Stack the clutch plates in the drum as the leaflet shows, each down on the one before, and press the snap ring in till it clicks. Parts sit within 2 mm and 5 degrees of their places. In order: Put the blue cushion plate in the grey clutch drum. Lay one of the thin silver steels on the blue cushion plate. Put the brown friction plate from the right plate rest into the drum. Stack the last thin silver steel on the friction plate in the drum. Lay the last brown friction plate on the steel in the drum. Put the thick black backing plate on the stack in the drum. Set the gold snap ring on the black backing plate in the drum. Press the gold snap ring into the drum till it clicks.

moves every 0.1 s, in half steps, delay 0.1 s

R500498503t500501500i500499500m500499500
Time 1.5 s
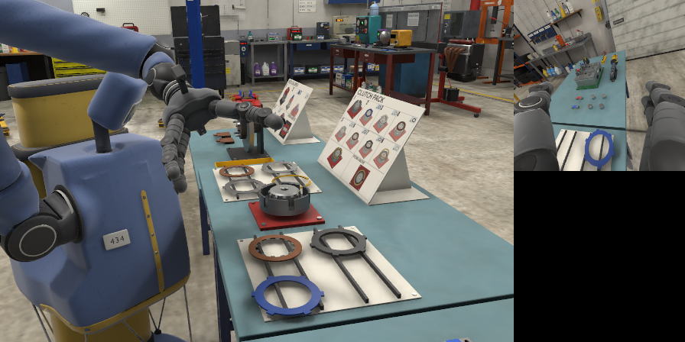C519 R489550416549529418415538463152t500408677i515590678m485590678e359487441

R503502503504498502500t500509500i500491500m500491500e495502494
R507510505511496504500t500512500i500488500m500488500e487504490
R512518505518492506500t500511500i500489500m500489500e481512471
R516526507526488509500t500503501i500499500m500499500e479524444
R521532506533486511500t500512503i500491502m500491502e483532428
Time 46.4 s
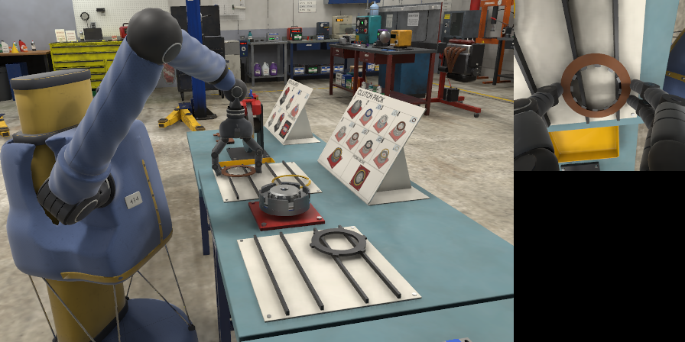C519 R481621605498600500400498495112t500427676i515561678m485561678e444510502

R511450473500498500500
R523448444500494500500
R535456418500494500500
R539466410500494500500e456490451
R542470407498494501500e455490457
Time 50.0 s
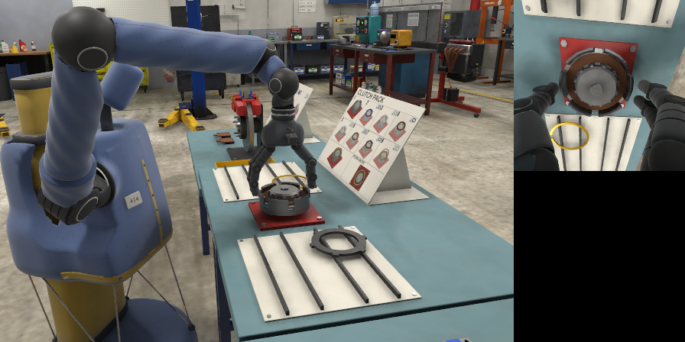C519 R516606523499600499402499478130t500422676i515575678m485574678e419509470

Rt500504500
Rt500504500
Rt500505501
R498494501t500503501i500501500m500501500
R504480492500506500500
R512468480500512500500
R528472455500520500500t500499500
R543484433499526498500
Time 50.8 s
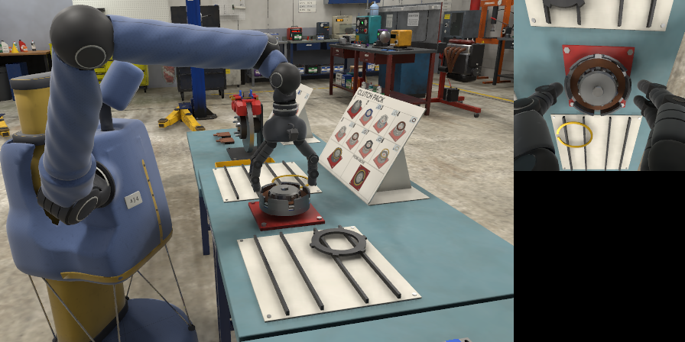C519 R519602518499600500401499487128t500425677i515576678m485575678e418509471

R551494420499528498500e516510500
R551498418499526498500t500499500e510496518
R549500419499526498500e516498518
R551504420497526497500e527510504
R551516418497524497500e535524492
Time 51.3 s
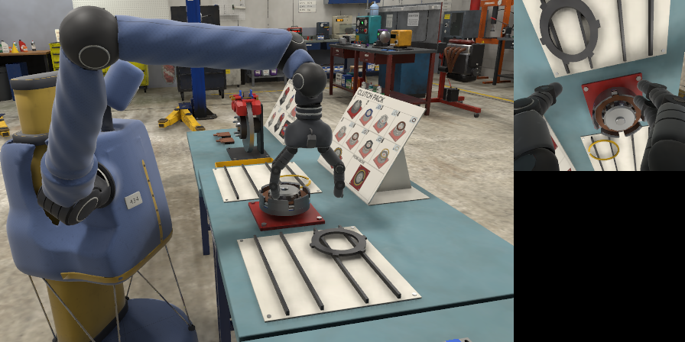C519 R533602496499600501401499511130t500423677i515576678m485575678e422510473

R549528419499520498500e539530488
R546536427499516498500
R542538435497512497500
R531532450497508497500
R520524468497506500500
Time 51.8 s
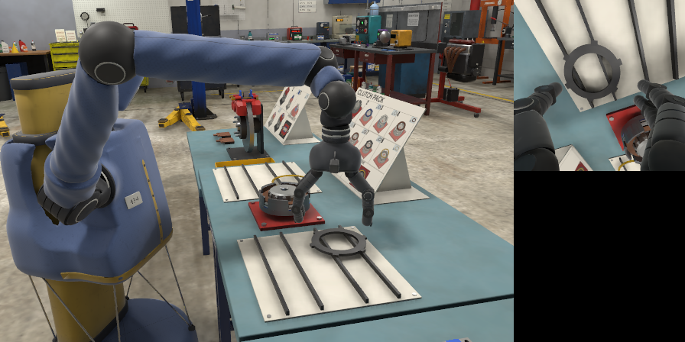C519 R544611477500600501403499525130t500423677i515576678m485575678e431517469

R508510488
hold
hold
hold
hold
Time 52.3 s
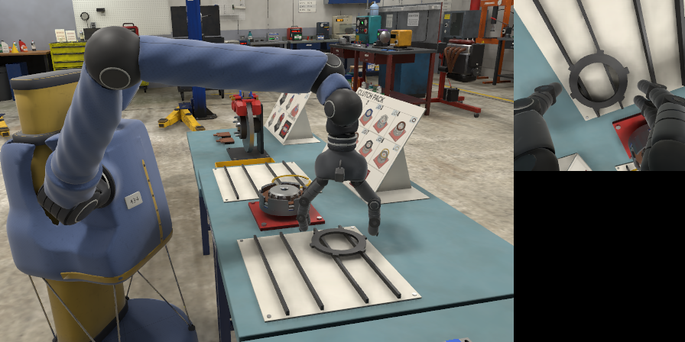C519 R546613475499600500403500526130t500423677i515576678m485575678e433518469

hold
hold
R500496503
hold
R500496503
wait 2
R501516502
R501536502501500502500
R501544502
